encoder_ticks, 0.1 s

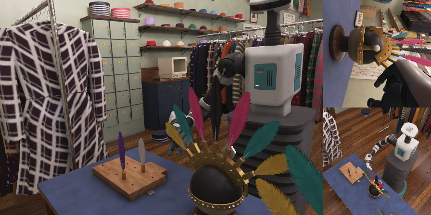R joints -12 36 108 -76 32 50, 453 -199 156, 88 9 -46, 7 95 30, 13, tips 15 27 125, 15 67 125, 6 44 74, -10 40 65, -21 40 59. Torso joints 332. Base. Camera 1060 317 506, -71 -67 -21, -68 74 -5
1912,2457,3274,1184,2413,2611,13,15,27,125,15,67,125,6,44,74,-10,40,65,-21,40,59,332,0,0,2048

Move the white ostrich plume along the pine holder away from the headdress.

1885,2520,3224,1267,2402,2508,13,15,27,125,15,66,125,6,44,74,-10,40,65,-21,39,59,332,0,0,2048
